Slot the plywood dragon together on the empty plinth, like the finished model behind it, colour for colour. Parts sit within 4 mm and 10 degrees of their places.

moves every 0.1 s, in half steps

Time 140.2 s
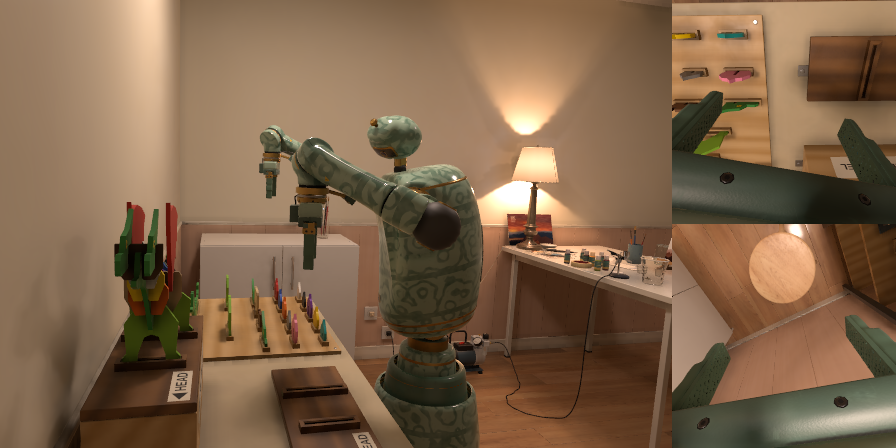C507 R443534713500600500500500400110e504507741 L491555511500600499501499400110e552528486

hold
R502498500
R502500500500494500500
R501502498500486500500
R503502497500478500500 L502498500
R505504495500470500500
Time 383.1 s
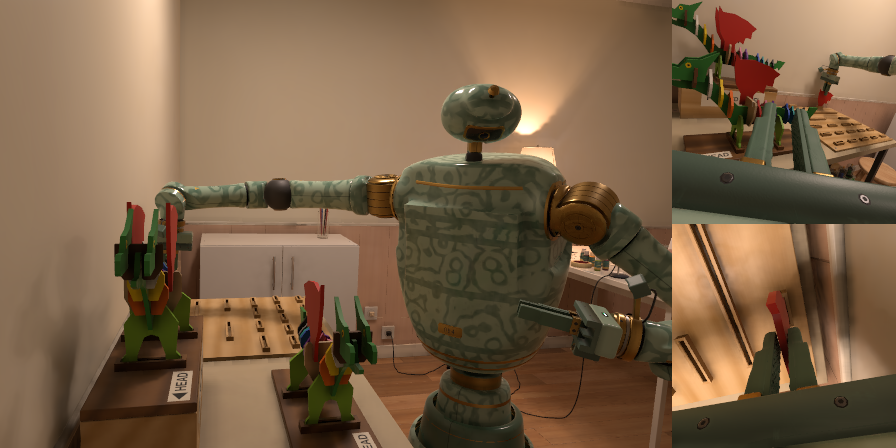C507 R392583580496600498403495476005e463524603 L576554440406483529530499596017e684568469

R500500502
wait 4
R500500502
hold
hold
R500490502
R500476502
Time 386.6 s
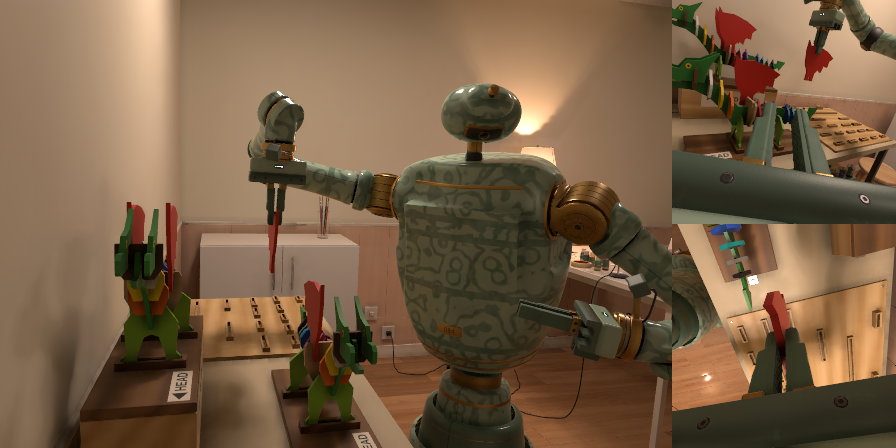C507 R474531499497600499403496476006e460503565 L576553440406483529530499596017e684567469

R566466421
R563468419e533464414
R565476417e539470415
R564486415498500499500e543480414
R562500413
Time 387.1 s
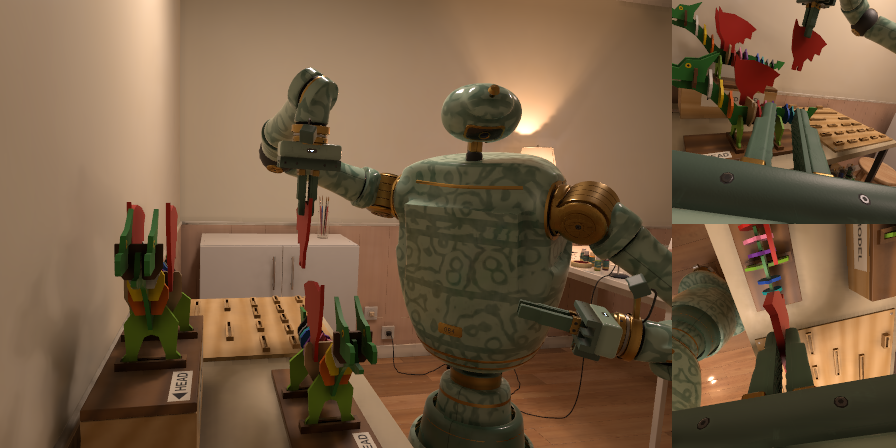C507 R492524477497600499403497476006e470495542 L576554440406483529530499596017e684567469

R555518413
R554536415
R549554423
R543568430
R540576433
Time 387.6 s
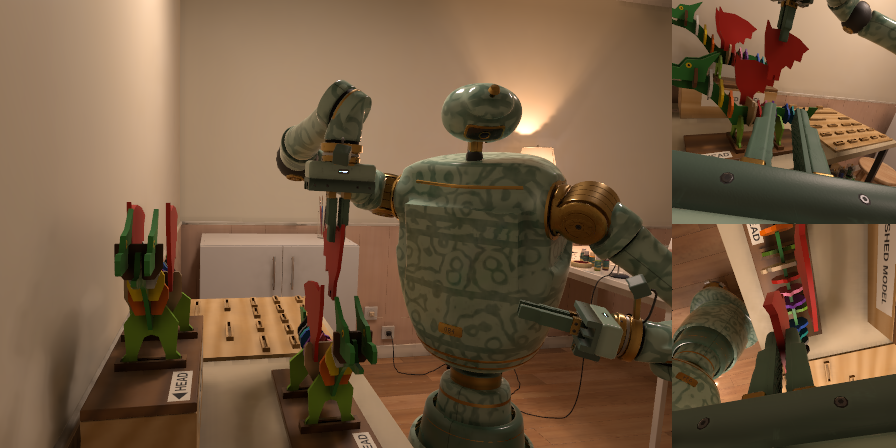C507 R505535456498600499403498477006e482500522 L576554440406483529530499596017e684567469

R535572438
R521552460
R507528486
R498510500
hold
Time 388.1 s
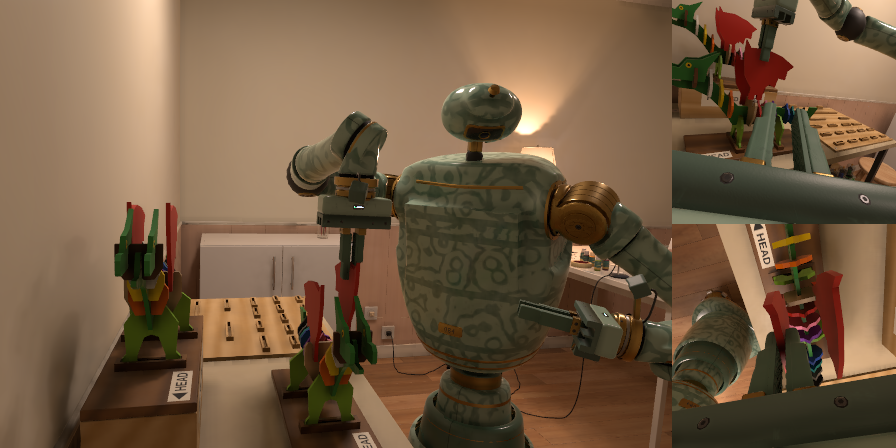C507 R510546447498600498403498477006e488507515 L576554440406484529530499596017e684567469

hold
hold
R500500502502498501500
R500504502
R502510500e503514493
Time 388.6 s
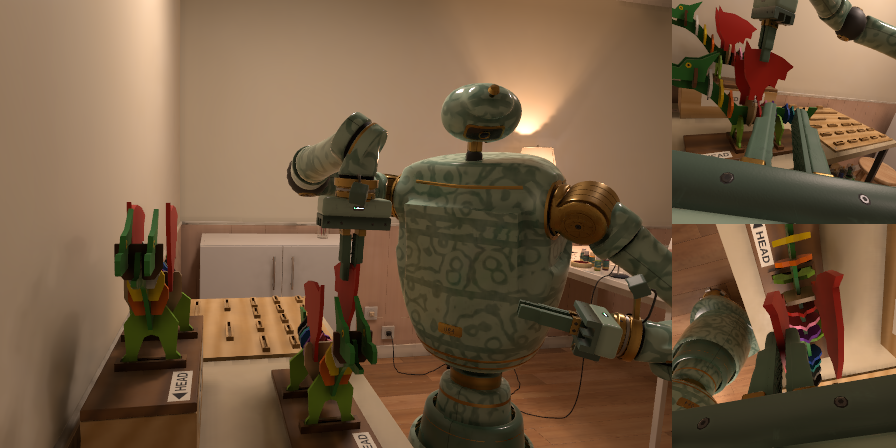C507 R510547447498600499403497476006e488507514 L576554440406483529530499596017e684567469

R500518500
R500524500
R500526502
R499528502
R496530501
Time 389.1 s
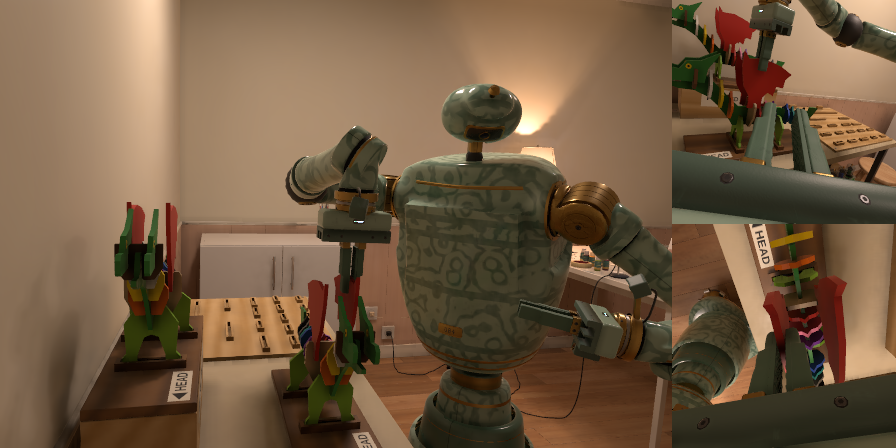C507 R511552447498600499403497476006e487512514 L576554440406483529530499596017e684568469

R496522501
R498510500
R498504500500500502500
hold
hold
R496500499501500498500
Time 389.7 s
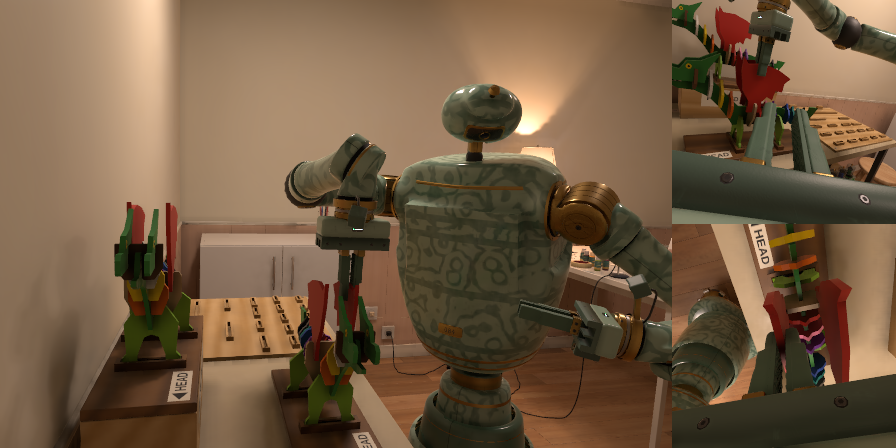C507 R510555447498600499403498476006e487513514 L576554440406483529530499596017e684568469

R491498498503500495500
R493496497
hold
hold
hold
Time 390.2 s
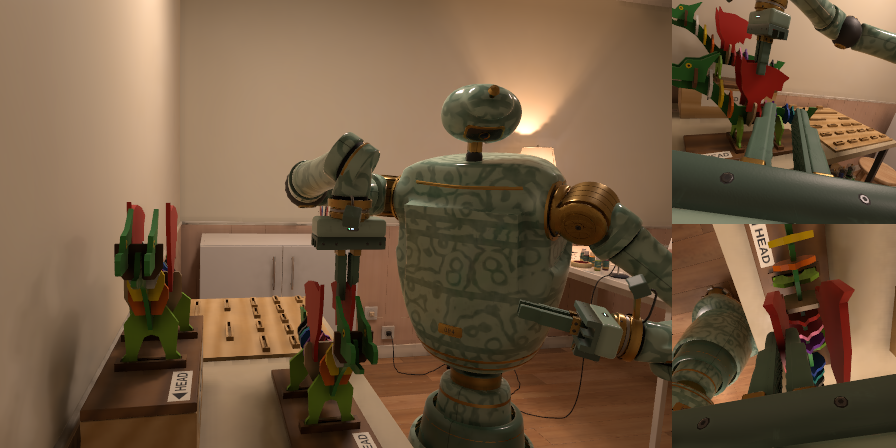C507 R509554447500600501403501476006e487513514 L576554440406483529530499596017e684568469

hold
hold
hold
R498498500
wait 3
R500498502498500500514
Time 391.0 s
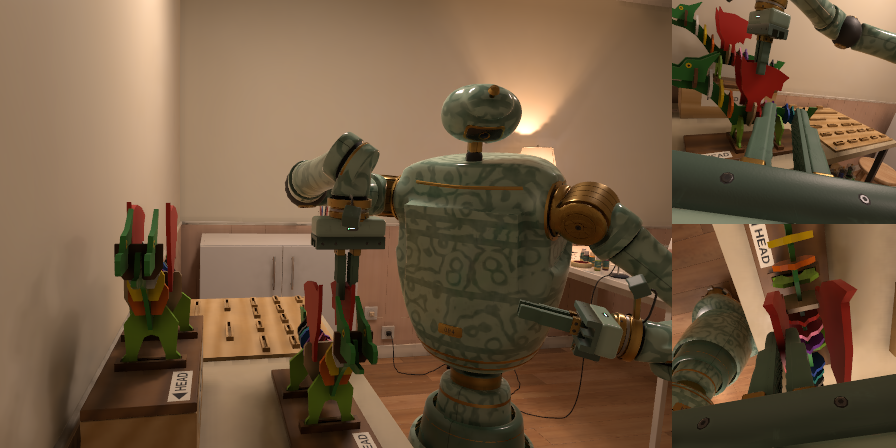C507 R509554447501600501403501476006e487513514 L576554440406483529530499596017e684568469

hold
hold
hold
hold
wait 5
R500474500
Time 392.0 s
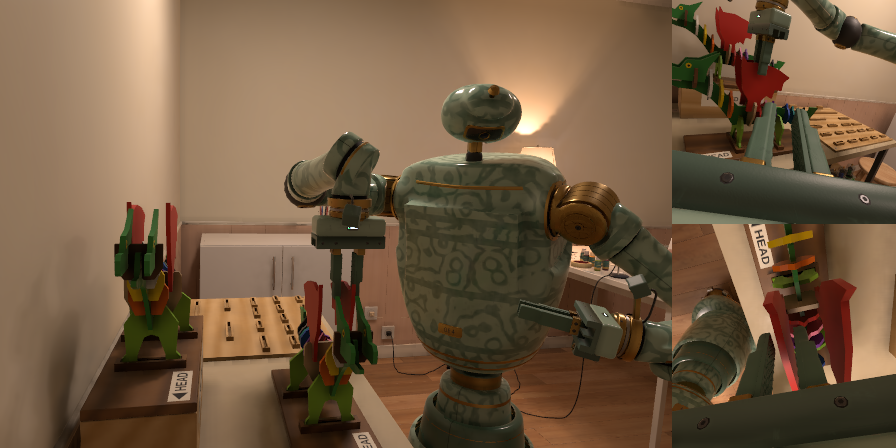C507 R509554447500600500403500476020e487513514 L576554440406483529530499596017e684568469

R500448500
R502434501
R505436505
R511442510
R521448520
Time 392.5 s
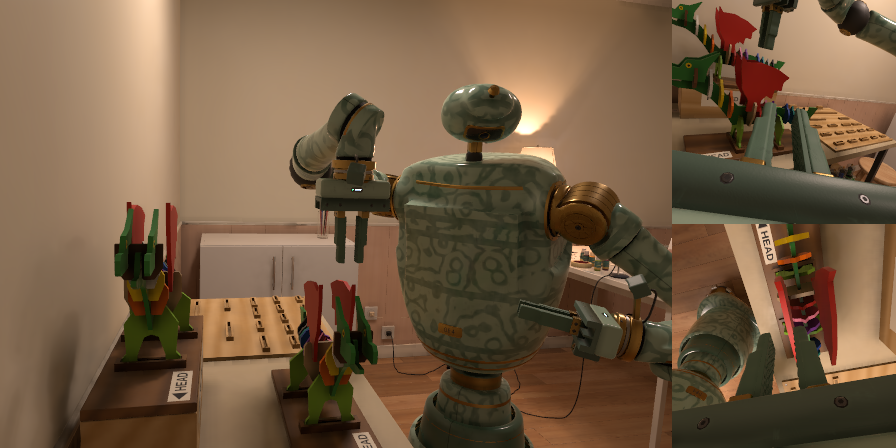C507 R511538448500600500403500476020e489503515 L576554440406483529530499596017e684568469

R534462531
R542478537
R547486540
R544490539e493504504
R529494526e496504501
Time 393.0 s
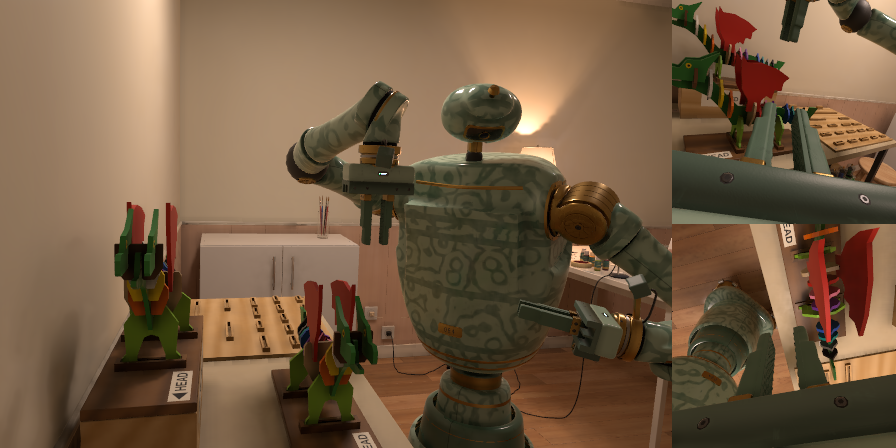C507 R522533457500600500403500475020e487500517 L576554440406483529530499596017e684568469

Re500504498
hold
hold
hold
hold
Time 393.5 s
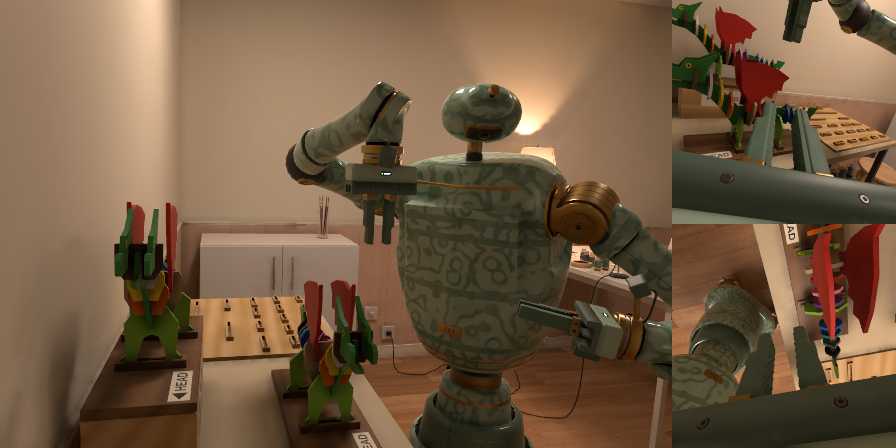C507 R522533458500600500403500476020e487500517 L576554440406483529530499596017e684567469

hold
hold
hold
hold
hold
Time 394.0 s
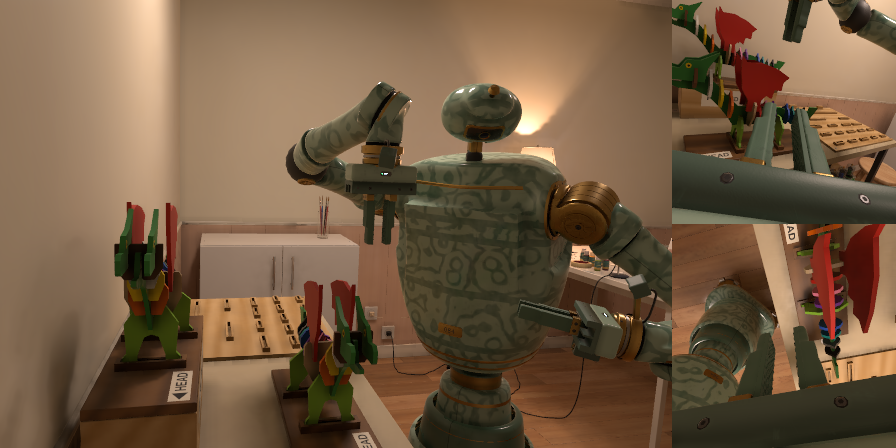C507 R522533458500600500403500476020e487500517 L576554440406483529530499596017e684567469

done
